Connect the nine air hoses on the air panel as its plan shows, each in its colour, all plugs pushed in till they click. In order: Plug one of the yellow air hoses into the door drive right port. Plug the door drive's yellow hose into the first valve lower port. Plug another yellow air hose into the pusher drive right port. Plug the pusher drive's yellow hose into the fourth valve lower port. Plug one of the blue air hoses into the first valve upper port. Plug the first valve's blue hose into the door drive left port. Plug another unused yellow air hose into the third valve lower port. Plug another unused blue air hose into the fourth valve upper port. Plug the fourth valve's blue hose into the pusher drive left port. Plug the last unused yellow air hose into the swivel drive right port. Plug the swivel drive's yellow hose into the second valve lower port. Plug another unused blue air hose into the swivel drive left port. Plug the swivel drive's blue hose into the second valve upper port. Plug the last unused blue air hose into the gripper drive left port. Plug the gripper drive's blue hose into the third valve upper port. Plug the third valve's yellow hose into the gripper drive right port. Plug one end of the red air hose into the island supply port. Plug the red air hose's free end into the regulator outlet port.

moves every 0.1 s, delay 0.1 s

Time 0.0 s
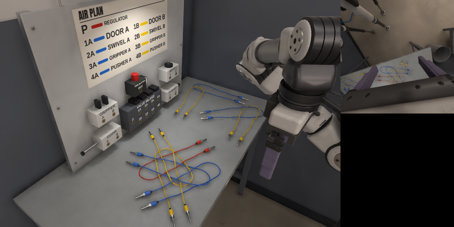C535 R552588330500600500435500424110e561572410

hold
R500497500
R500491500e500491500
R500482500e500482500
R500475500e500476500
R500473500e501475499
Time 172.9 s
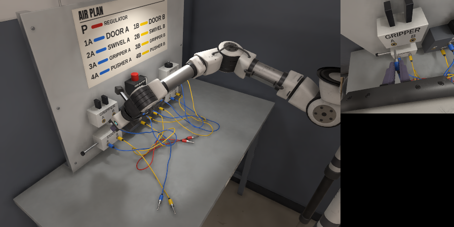C535 R446641421445576536554500584013e550584454

hold
hold
hold
hold
hold
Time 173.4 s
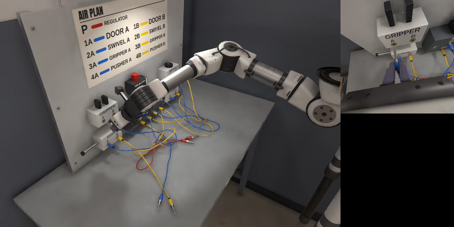C535 R446641421445576536554500584013e550584454

hold
hold
hold
hold
hold
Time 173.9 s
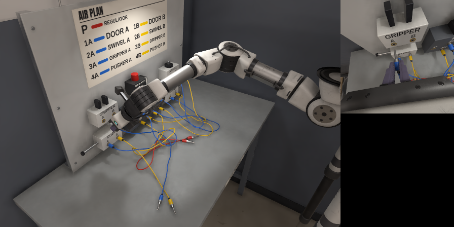C535 R446641421445576536554500584013e550584454

hold
hold
hold
hold
hold
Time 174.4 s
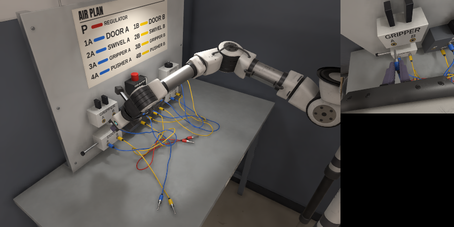C535 R446641421445576536554500584013e550584454

hold
hold
hold
hold
hold
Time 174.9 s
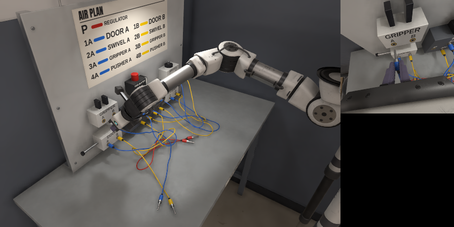C535 R446641421445576536554500584013e550584454

hold
hold
hold
R495499504501501501500
R490499508501502502500
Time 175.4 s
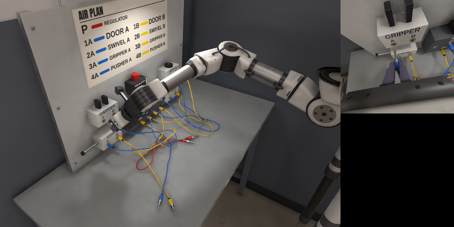C535 R446641421445576536554500584013e550584453

R489499508
R490500507
R489499507
R487500510
R486502510
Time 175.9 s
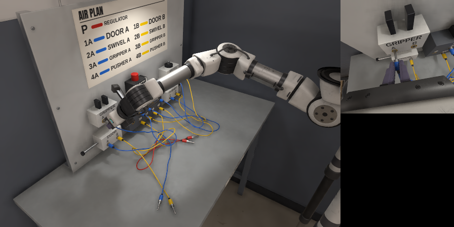C535 R440640425445574537556500583013e548585452

R487502510
R488502509
R488502509
hold
hold
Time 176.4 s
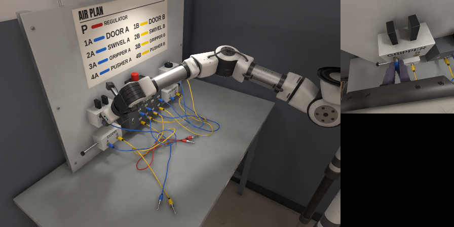C535 R436640427445575537556500583013e547587450

hold
hold
R498502502
R500502501500500500500
R501502500
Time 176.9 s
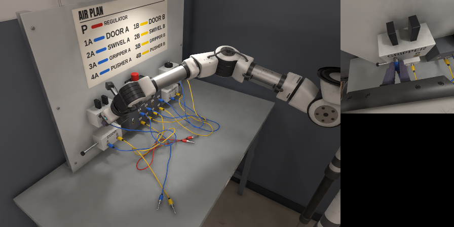C535 R436640427445575537556500583013e547587450

hold
hold
hold
hold
hold
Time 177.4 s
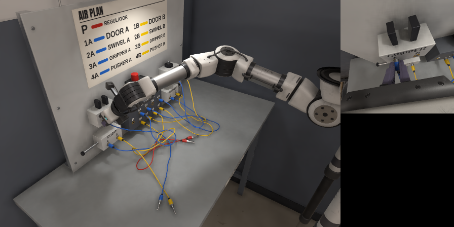C535 R436640427445575537556500583013e547587450

hold
hold
hold
hold
hold
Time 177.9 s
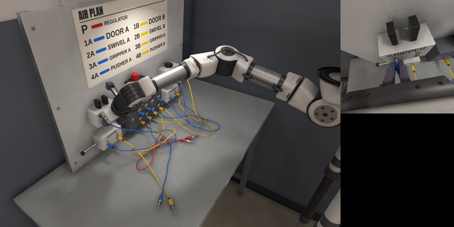C535 R436640427445575537556500583013e547587450

hold
R501502500500500500515
R501502500500500500509
hold
hold
R502498499500500499496
